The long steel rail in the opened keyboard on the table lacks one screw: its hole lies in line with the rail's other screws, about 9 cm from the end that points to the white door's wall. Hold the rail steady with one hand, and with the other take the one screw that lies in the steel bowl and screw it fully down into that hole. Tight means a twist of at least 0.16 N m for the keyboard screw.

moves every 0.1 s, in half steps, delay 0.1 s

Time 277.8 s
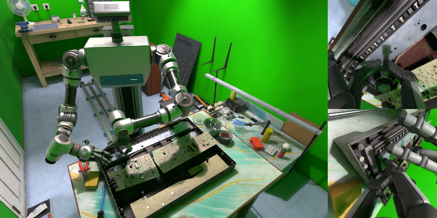C538 R421703407578562508558423527000t500527635i523509655m500535655r477509655e348691477 L444702419500600499596500471002t500510645i523397629m500490646r477398629e523640445

Ri500481493 Lt500490495i500503503m500518492r500503502
Lt500480489i500506505m500533481r500506505
Lt500476486i500506505m500536475r500506505
Rm500488499 L500506498t500477486i500506505m500535475r500506505
Li500506505m500536474r500506505
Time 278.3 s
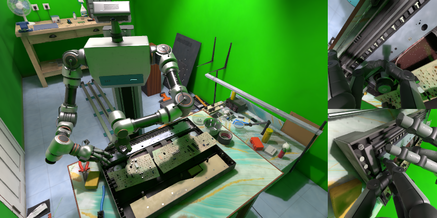C538 R421703407578562508558423527000t500526636i523509655m500534656r477509655e348691477 L443702420500600499596500471000t500505643i523402633m500494645r477402633e523640445

L500508498t500478485i500506505m500537473r500507505
Rm500488499 L500510498t500477485i500507505r500507504
Lt500478486m500536474r500506504
L501512496t500482489m500532479r500506504
Rt500505496 L501514496t500485492i500502501m500527484r500506503
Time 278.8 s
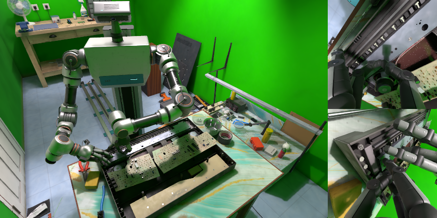C538 R421703407578562508558423527000t500526636i523509655m500534656r477509655e348691477 L443702420499600499596500471000t500504642i523410639m500494645r477412640e523640445

Lt500489494i500501500m500522488r500501501
Rm500488498 L502516499t500493497i500500499m500516493r500498499
Ri500482494 L502518499t500496499i500499499m500510496r500496497
Rm500488499 Lt500499500i500497498m500505498r500494496
Lt500501503i500485489m500497502r500484488
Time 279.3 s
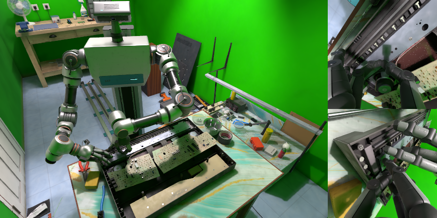C538 R421703407578562508558423527000t500527635i523509655m500534655r477509655e348691477 L443702420499600499596500471000t500505642i523412640m500493645r477413641e523640445

Rt500505495 Lt500500501i500488491m500505498r500487491
Li500493495r500494495
Rm500488500 Lt500500499i500501501m500508498r500499499
Lt500501500m500506498r500501500
Li500503502r500502502
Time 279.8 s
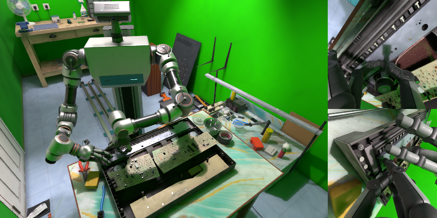C538 R421703407578562508558423527000t500527635i523509655m500534655r477509655e348691477 L443702420499600499596500471000t500505642i523401632m500492645r477401633e523640445

hold
Rm500488499
L503518497r500500499
Rt500506496 L503520497
L503524497r500498498
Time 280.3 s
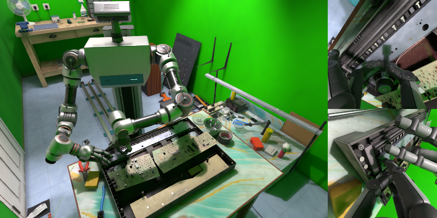C538 R421703407578562508558423527000t500526635i523509655m500534656r477509655e348691477 L443702420499600499596500471000t500505642i523404634m500493644r477404635e523640445

L503526497500502498500
Rt500505496i500482494 L503528497500508498500
Rt500505495 L503528497502520499500t500500501
L503528497502532499500
L503528497500536500500
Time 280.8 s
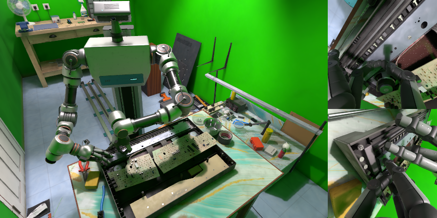C538 R421703407578562507558423528000t500527636i523509655m500534656r477509655e348691477 L443703420500600499593500464000t500505641i523404634m500493644r477405636e523640444

L503528497500538500500
L503528497502538499500
Ri500483495 L503528497502538499500
L503528497500538498500
Rm500488499 L503528497500538500500
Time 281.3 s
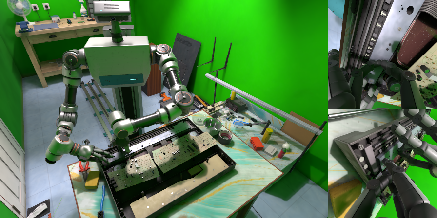C538 R421703407578562507558423528000t500527635i523509656m500534656r477509655e348691477 L443703419500600499573500431000t500505641i523404634m500492644r477405636e522638444

L503526497502536500500
Rt500505496i500484495m500488498 L504526499502536499500
L504528499500538498500
Ri500483494m500488499 L503526497500536498500
L503526497502522500500
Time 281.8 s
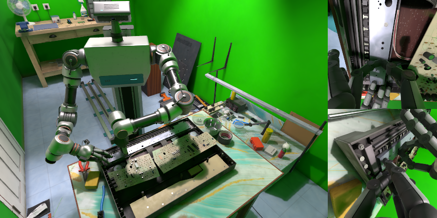C538 R421703407578562508558423528000t500527635i523509656m500534655r477509655e348691477 L443703419500600499548499412000t500505641i523404634m500493644r477405636e523636443

Rt500505496i500485495 L503526497502508500500
Rt500505495i500484495
hold
Rm500487500 Lm500506500
L502516499t500503502i500498499m500503501
L502506499t500508503i500496497m500497502r500493494
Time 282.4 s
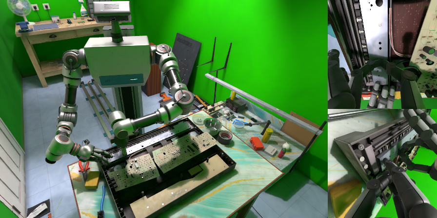C538 R421703407578562507558423528000t500527635i523509656m500534656r477509655e348691477 L443703419499600499539500408000t500505641i523404634m500493644r477405636e523636443

Rm500488499 L503500497t500511503i500494496m500492502r500494495
Ri500483494 L503496497m500492502r500494495
L500496498t500509502m500493501
Ri500482494m500488499 Lt500505501m500497501r500496496
Rt500506496 L500500498t500502501i500499499
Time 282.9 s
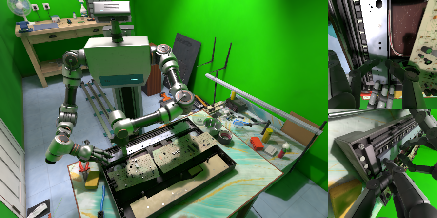C538 R421703407578562508558423527000t500526635i523510655m500534656r477509655e348691477 L444701419500600500539500408014t500516645i523399630m500485646r477399631e523635443

L500500498
Li500498498r500496497
Rt500505496
Rt500505495 Lr500497497
hold
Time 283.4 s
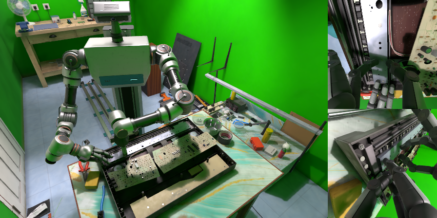C538 R421703407578562508558423527000t500527636i523510656m500534656r477509655e348691477 L444701419500600500539500408015t500517645i523399631m500484647r477397629e523635443

Rt500505494i500481494m500488500 L500502498500494500500t500496500i500498498m500503500
Rt500505495 L500498498500468500500t500494500m500505500
L500494498500438500500m500505500e500500500
Rm500488499 L500496498500424500500t500494500i500498498m500506500
L500498500500422500500t500494500m500506500
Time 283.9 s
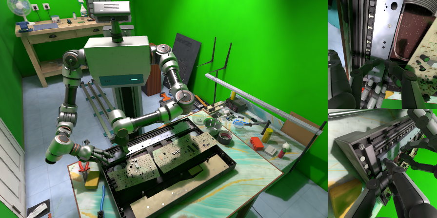C538 R421703407578562508558423527000t500526636i523510656m500534656r477509655e348691477 L444700419500600499571500430005t500512645i523400631m500489647r477397629e523635443

L500502500500424500500t500494500m500506500
Ri500480493m500488499 L500502498500430500500t500496499m500505498r500501501
L500504500502458500500t500487494i500500499m500519490r500504504
L500504500502486500500t500484491i500505504m500524486r500506505
L500506498t500490496i500510507m500514494r500506505
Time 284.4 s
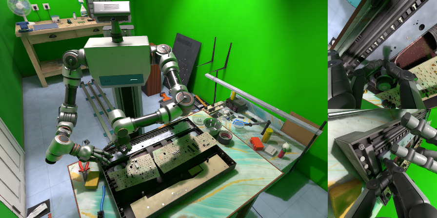C538 R421703407578562508558423527000t500526636i523510655m500534656r477509655e348691477 L444700420500600500596500471000t500507645i523401633m500494646r477399630e523638444

Rt500506496 L500510498t500498499i500509506m500504499r500506505
Rm500488498 L500514498i500502501r500506505
Ri500480493 L500514498i500495496m500504498r500506505
Rm500488499 L503516497t500498498i500491494r500501501
Rt500505495 L505520497t500488493i500491493m500519489r500498498
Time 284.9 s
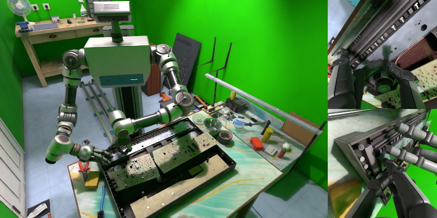C538 R421703407578562508558423527000t500527636i523509655m500534655r477509655e348691477 L444702419500600500596500471000t500507644i523412641m500493646r477408638e523639444

L505524497t500478487i500494495m500533478r500498498
Rm500487500 L505526495500500498500t500473483i500499499m500540470r500501501
L507526496i500501500r500501501
Lr500501500
Lt500475485i500499499m500540472r500502501
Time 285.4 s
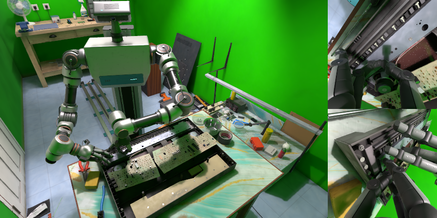C538 R421703407578562507558423527000t500527636i523509655m500535656r477509655e348691477 L444702419500600499596500471000t500504642i523413641m500494645r477409639e523639444

Rm500488499 Lt500479488m500535478
Ri500480494 Lt500482491i500495497m500531483r500503502
Lt500486494i500494496m500525488
L505526495t500490496i500493495m500520491r500501500
Rt500505496i500481494m500488499 L503530497t500494498i500493495m500514495r500498498
Ri500479493 L500534498t500497500i500493495m500509498r500496497
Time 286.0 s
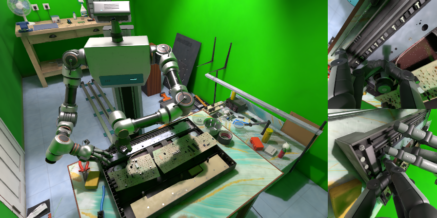C538 R421703407578562507558423527000t500526636i523509656m500534656r477509655e348691477 L444702419500600499596500471000t500504643i523412640m500494645r477413641e523639444

Rm500488498 L500538498500504498500i500492494r500494496
L503540497500510498500i500493495r500494496
Ri500480492m500488499 L503542497502520500500
L503542497502532500500i500496496r500497498
Rt500505495i500481493 L503542497502538499500r500498498
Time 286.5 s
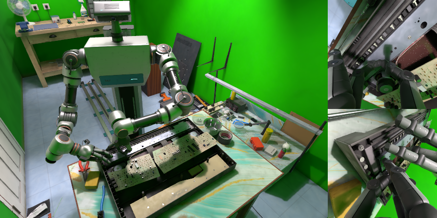C538 R421703407578562507558423528000t500527635i523508655m500534655r477509655e348691477 L444702419499600499592500461000t500505643i523403635m500493645r477406636e523639444

Ri500482494 L503542497500538498500i500499499r500498499
L503542497500538498500i500501501
Ri500482494 L505542497502538499500
L505542497502538499500r500500499
Ri500482494 L505542497502538499500r500498498
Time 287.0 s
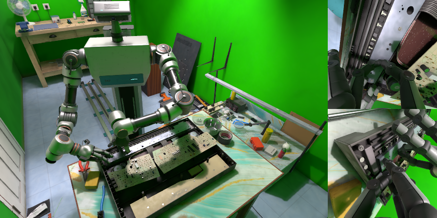C538 R421703407578562507558423528000t500527635i523509655m500534655r477509655e348691477 L443702419500600499573500432000t500505643i523404634m500493645r477404635e523637443

L505542497502538499500r500499499
Rt500505496 L505542497502536499500r500499500
Ri500483494 L507542498500522498500t500496500m500511498r500502501
Lt500495499i500501501m500512497r500503502
L507542498502502499500t500494499m500513496r500502501
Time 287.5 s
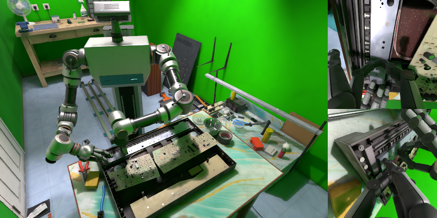C538 R421703407578562507558423528000t500527635i523509655m500534655r477509655e348691477 L443702419499600499552499415000t500505643i523404635m500493645r477404635e523636443

Rt500505495 Lt500493498i500502501m500515495r500502501
Rm500488500 Li500501500m500516495r500502501
L506540500t500493498i500499499
L506528500t500497500i500497498m500511497r500498499
L504516499t500506501i500494496m500501500r500495496
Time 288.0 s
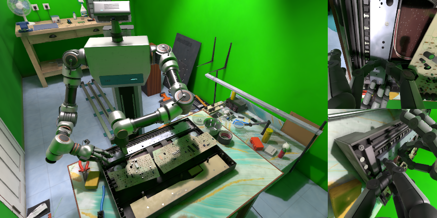C538 R421703407578562507558423528000t500526635i523509655m500534656r477509655e348691477 L443702419499600499552500415000t500505643i523405635m500493645r477407636e523636443

L504506499t500511502i500493495m500493501r500493495
Rm500488499 L502498499500498500500t500511502m500492501r500493495
L500494498500482500500t500510502
Ri500481493 L500494498500460500500i500498498r500497498
Rt500506496 L500498500500440500500
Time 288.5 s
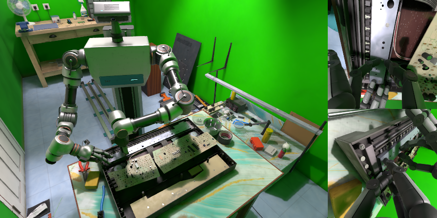C538 R421703407578562508558423527000t500526635i523510656m500534656r477509655e348691477 L444701419500600500560500420011t500515645i523399631m500486646r477398630e523636443

Ri500481493 L500500500500426500500t500501500
Ri500480493 L500502498500426500500
Rt500508493i500479493 L499504498500436500500
Rt500505496m500488498 L500504500500462500500
Rt500505496
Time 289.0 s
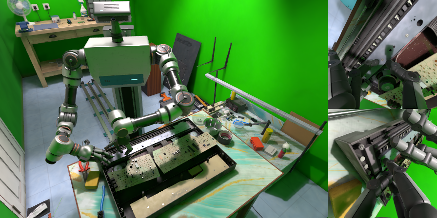C538 R421703407578562508558423527000t500527636i523510655m500534656r477509655e348691477 L444701419500600499594500466014t500517645i523399631m500485646r477398630e523638444

L500502498
Ri500480493
Rt500505496m500487499 L499500498
Rt500505495m500487500 L500486498502498500500e501486494
L502470499502496500500
Ri500479494m500487500 L502464499500496500500
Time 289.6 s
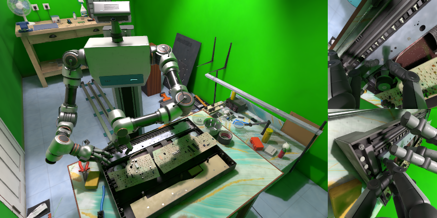C538 R421703407578562508558423527000t500527635i523510655m500535655r477509655e348691477 L444698419500600500596500472014t500517645i523399631m500485646r477399630e524636443

L500468498500496500500
Rt500505495 L500482498
Ri500478493
Ri500476491m500488499
Rm500488499
Lm500499500
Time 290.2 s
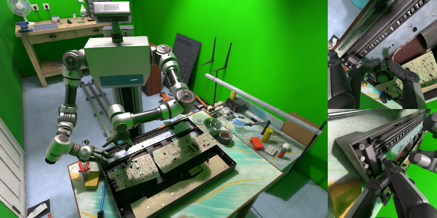C538 R421703407578562508558423527000t500526635i523509656m500534656r477509655e348691476 L444693419500600500597500474014t500517645i523399631m500485646r477399630e524634443

Rt500506496i500479492 Lt500509503m500491503
Ri500482494 Lt500524506m500472506
Ri500482493 Lt500547503m500454503
Ri500481493 Lt500548499m500451497
Rt500505495 Lt500541494m500465494
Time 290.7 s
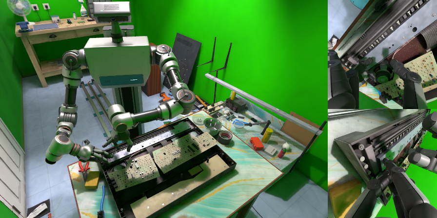C538 R421703407578562508558423527000t500527636i523509656m500534656r477509655e348691476 L444693419500600500597500474074t500544651i523399631m500452652r477399630e524634443

Lt500524494
Lt500513496
hold
Lt500499499i500498498m500503500
Lt500492500m500509500
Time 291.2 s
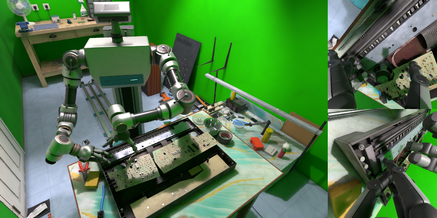C538 R421703407578562508558423527000t500527635i523510655m500534656r477509655e348691477 L444693419500600500597500474126t500576645i523399631m500427646r477399630e524634443

L500504498t500488500m500512500
Rt500505496i500480493m500487499 L500506498t500489500m500511500
Lt500491500m500511500
L498504500t500493500m500511500
Rm500488498 L498504500501498502500t500494500m500511500
